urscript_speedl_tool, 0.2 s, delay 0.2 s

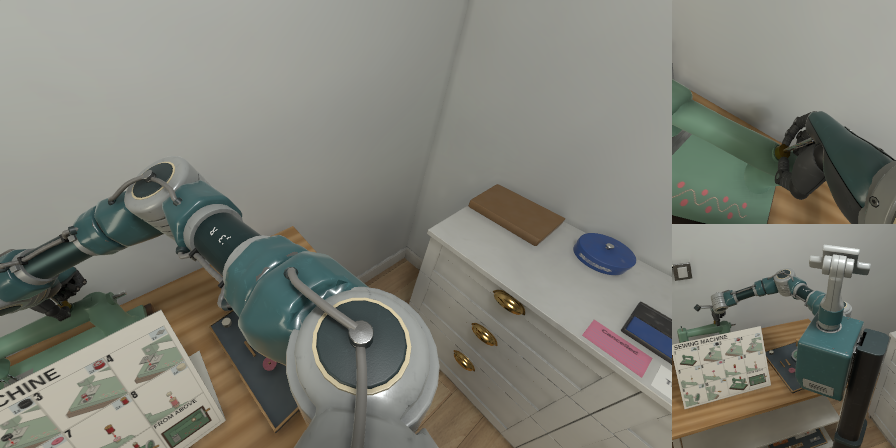R -583 553 328, 0 100 3, -53 -3 85, 7, tips 14 32 107, 19 62 109, 7 45 69, -10 42 62, -21 40 56. Base. Head -80 43. Camera 752, 0 68 73, 100 0 0

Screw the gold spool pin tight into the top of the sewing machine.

speedl(in_tool([0.000, 0.000, 0.000, 0.00, 0.00, 0.00]), a=5)
rq_move(226)
set_thumb([-0.004, -0.052, 0.014])
set_index([-0.012, 0.061, 0.014])
set_middle([0.000, 0.000, 0.000])
set_ring([0.000, 0.000, 0.000])
set_little([0.000, 0.000, 0.000])
set_base([0.000, 0.000, 0.00])
set_head([0.00, 0.00])
